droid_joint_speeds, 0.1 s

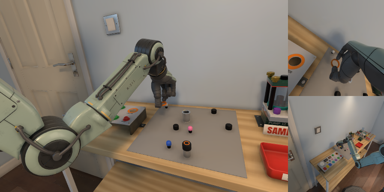R joints -2 19 102 13 -86 -19, 667 81 62, 0 0 -100, 92 40 0, 17, tips 23 31 129, 23 81 131, 8 53 78, -13 50 70. Torso joints 588. Camera 244 -345 333, 57 74 -35, 76 -64 -12

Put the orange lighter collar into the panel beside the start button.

[-0.45, -0.33, 0.66, -0.57, -0.18, 0.84, 0.98, 0.000, 0.000, 0.000, 0.000, 0.000, 0.000, 0.000, 0.000, 0.000, 0.000, 0.000, 0.000, 0.000]
